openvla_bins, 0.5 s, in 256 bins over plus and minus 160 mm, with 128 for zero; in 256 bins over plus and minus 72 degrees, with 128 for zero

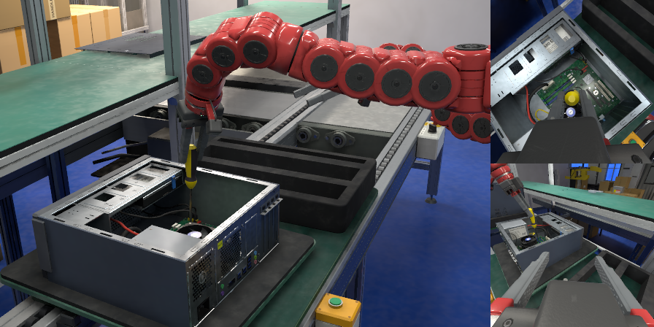R 149 -165 1420, -90 41 -13, -28 -33 90, 80. L -111 -17 1170, -21 69 69, 90 -15 41, 23. Camera 1518, -1 -92 -38

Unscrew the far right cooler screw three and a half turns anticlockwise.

128 128 128 128 128 128 255 128 135 131 128 123 126 0
